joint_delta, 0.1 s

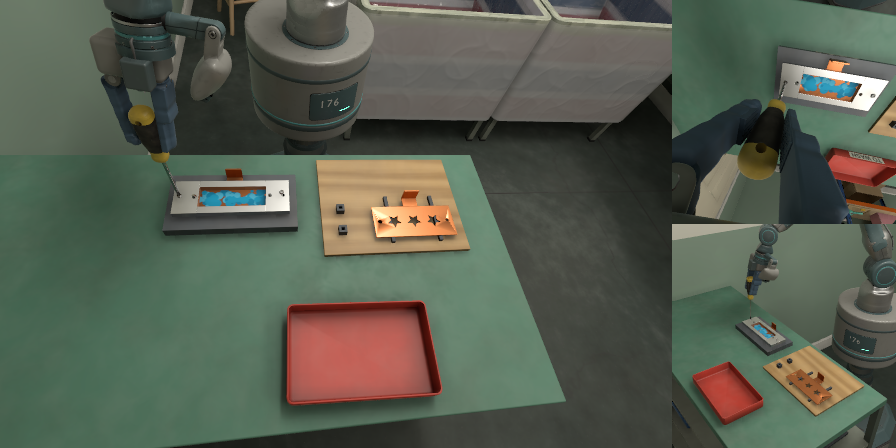R joints 54 20 110 5 34 -26, 365 -439 182, 19 -18 -97, 52 85 -6, 29. Torso joints 144. Base. Camera 818 -426 604, -41 33 -85, 47 88 11

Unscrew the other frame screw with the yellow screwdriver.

R532512487590534181471 B500500500
